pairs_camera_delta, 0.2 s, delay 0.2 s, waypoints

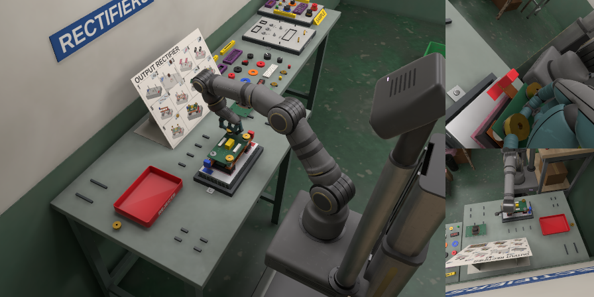R 26 -57 1371, -8 67 74, 88 40 -27, 12, tips 15 22 91, 15 55 91, 6 38 52. Base. Camera 1032, 0 -71 -71

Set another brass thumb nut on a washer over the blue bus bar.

position x=+0 y=+0 z=+0 rotation rx=+0.1 ry=-0.5 rz=-0.2 grip=-12 thumb thumb_x=-1 thumb_y=+6 thumb_z=-3 index index_x=+1 index_y=-7 index_z=-3 middle middle_x=+0 middle_y=+0 middle_z=+0 | base forward=+0 left=+0 turn_left=+0.0
